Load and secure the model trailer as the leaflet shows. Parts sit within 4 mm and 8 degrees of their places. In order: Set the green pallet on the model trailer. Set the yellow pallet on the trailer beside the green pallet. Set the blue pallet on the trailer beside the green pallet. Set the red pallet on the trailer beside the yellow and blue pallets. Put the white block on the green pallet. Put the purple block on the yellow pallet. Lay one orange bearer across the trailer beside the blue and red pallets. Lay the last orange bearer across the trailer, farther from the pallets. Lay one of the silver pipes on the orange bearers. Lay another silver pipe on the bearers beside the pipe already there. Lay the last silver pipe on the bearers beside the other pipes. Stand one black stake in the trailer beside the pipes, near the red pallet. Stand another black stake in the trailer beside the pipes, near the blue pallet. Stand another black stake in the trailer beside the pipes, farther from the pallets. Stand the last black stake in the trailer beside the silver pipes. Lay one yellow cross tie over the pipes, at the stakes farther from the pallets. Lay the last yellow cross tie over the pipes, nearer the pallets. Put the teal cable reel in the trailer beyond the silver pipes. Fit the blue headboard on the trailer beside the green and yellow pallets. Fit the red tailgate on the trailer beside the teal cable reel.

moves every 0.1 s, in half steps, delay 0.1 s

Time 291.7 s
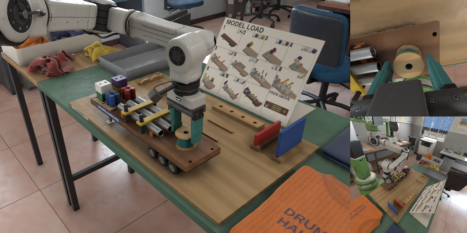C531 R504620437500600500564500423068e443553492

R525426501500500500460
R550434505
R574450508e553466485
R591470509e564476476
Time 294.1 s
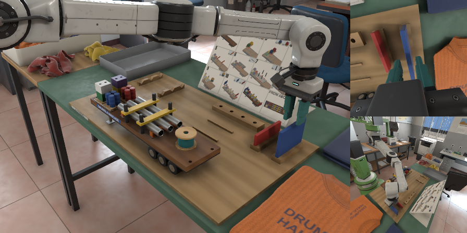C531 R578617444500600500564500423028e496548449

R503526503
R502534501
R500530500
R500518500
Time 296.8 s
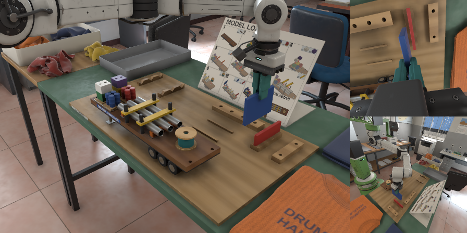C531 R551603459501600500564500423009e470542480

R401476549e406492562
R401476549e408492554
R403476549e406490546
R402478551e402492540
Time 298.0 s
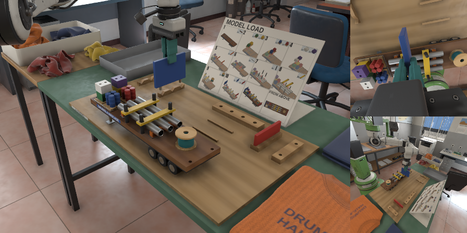C531 R488588491500600500564500423009e406536499

R403480549e410538483
R403482549e414538478
R403486549e411516475
R403488549e414506472
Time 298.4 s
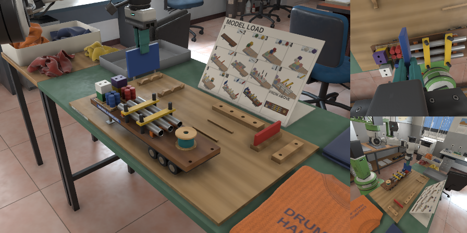C531 R467585501500600500564500423009e387543494

R403492549e420514468
R403500549e422514464
R405514550e424498463
R411528546e431500462
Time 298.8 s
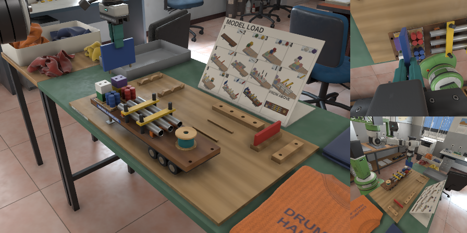C531 R446585512500600500564500423009e370544487

R433548533e450504469
R458566520e467518476
R480574512e484528485
R494572504
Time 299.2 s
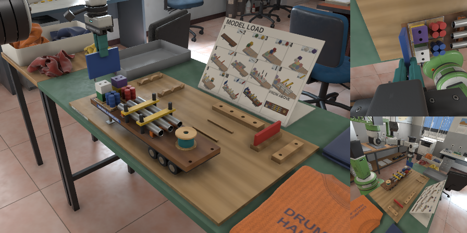C531 R436598517500600500564500423009e362548482

R500556500
R501538498
R500518500
hold
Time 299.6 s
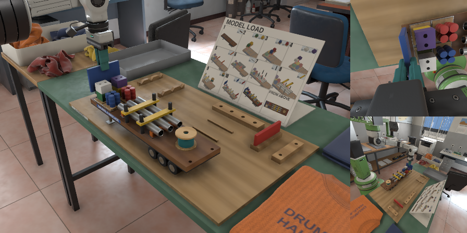C531 R436607517500600500564500423009e362553481

hold
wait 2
R501508498
R501516498
R501516498
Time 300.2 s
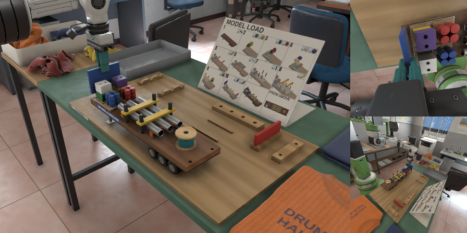C531 R436609517500600500564500423009e362554480

R501514498
R501518498
R500520500
R500512500
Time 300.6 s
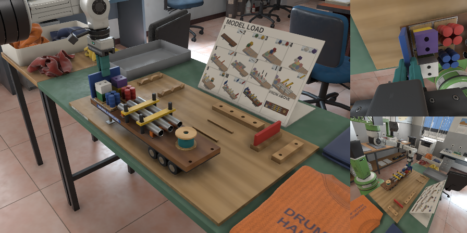C531 R436613517500600500564500423009e363556480

hold
hold
R500504500500500500510
R500504500500500500505
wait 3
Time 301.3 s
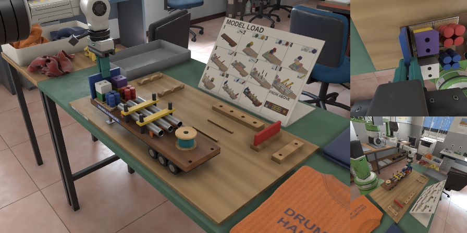C531 R436613517500600500564500423014e363557480

hold
R500492500
R500484500
R500474500
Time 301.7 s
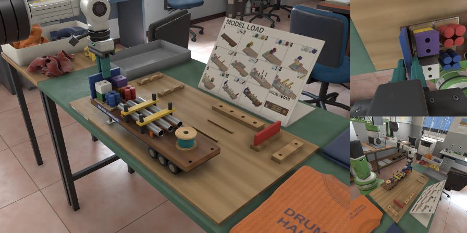C531 R436612517500600500564500423014e363556480

R500466500e496476505
R509458495
R524452488
R550458477500500500514
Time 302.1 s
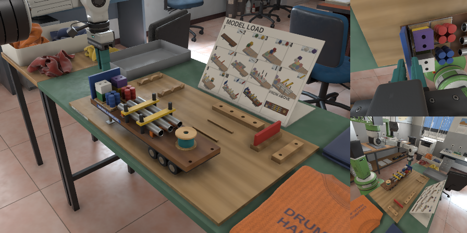C531 R438604516500600500564500423014e364551482

R579474465
R595490456e571498539
R600504454e576504537
R600512456e579504534
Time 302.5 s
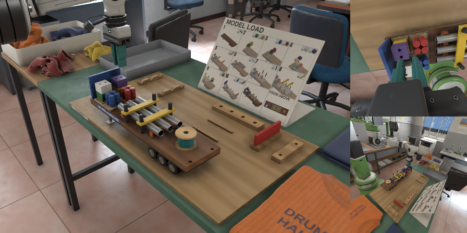C531 R457601508500600500564500423025e377550490

R600516456
R600518456
R598520453
R598522453
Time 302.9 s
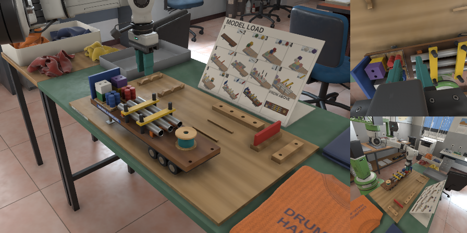C531 R478605498499600500564500423028e396553495

R598522455e595510510
R598522455e595508506
R598522455e600510499
R600524456e600512493
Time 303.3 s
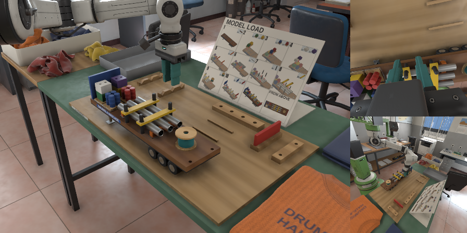C531 R499610488499600500564500423028e418556496

R600522456e598508487
R598522455e598508481
R598522455e598506475
R600522456e596506470
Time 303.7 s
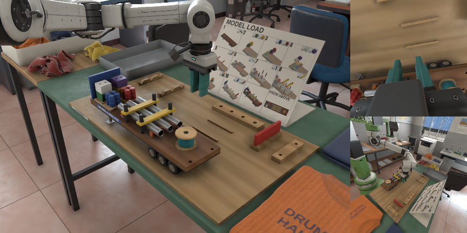C531 R521615479499600500564500423028e439557492

R598522455e597504463
R598522455e595504456
R598522455e595500450
R598524455e595502441
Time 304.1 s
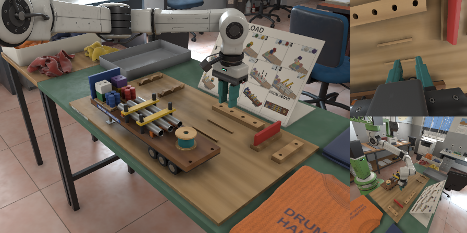C531 R542620469499600500564500423028e460558483

R597524457e591498435
R589524460e583496432
R577524468e572496434
R557524475
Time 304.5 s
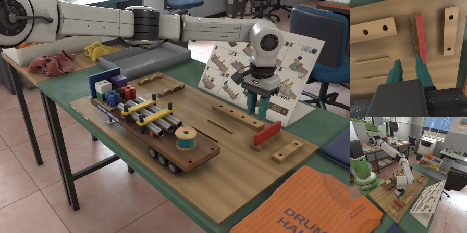C531 R560625461499600500564500423028e479557468

R536524484
R519518495
hold
R502500501
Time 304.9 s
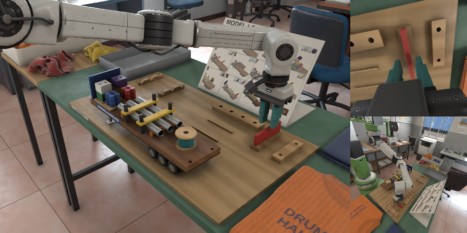C531 R566629459500600500564500423028e484558462

hold
hold
hold
R499514502
R499528502
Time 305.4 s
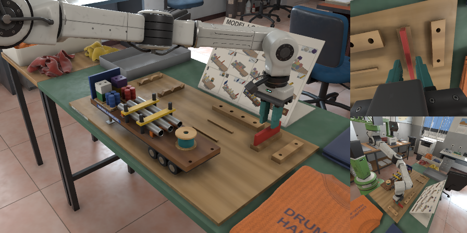C531 R566630459500600500564500423028e484558462

R500536500
R501532498
R498520499
hold
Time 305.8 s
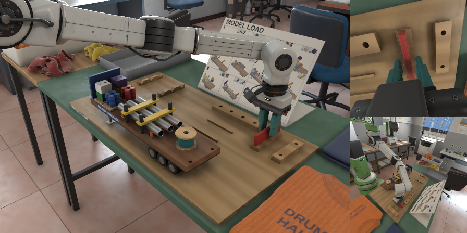C531 R566636459500600500564500423028e485561460

hold
R500498500500500500472
hold
hold
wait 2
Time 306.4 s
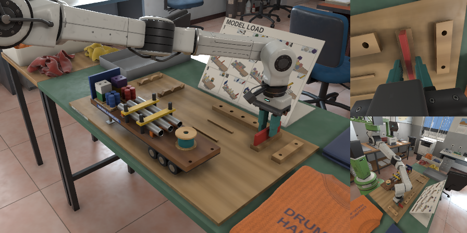C531 R566636459500600500564500423018e484561460

hold
R500500500
hold
R500498500
R500490500
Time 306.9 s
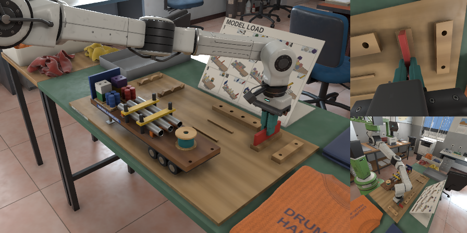C531 R566636459500600500564500423009e484561460

R500482500
R500472500
R497466497
R480458486
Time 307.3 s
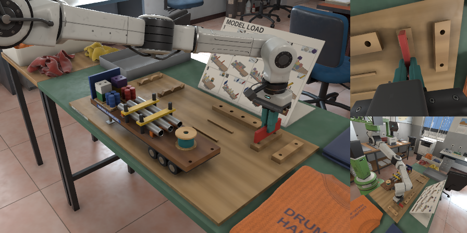C531 R566632459500600500564500423009e484559462

R459458473e462492547
R435462459e447498556
R418466448e441504556
R409470442e439510549
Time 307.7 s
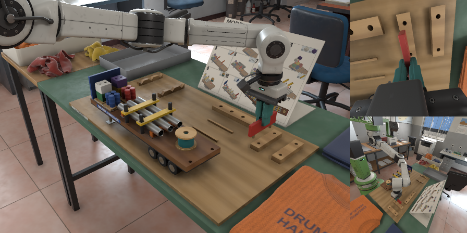C531 R556624452501600501564500423009e473559473

R406476439e446512539
R406478439e451512532
R406480439e455510527
R406482439
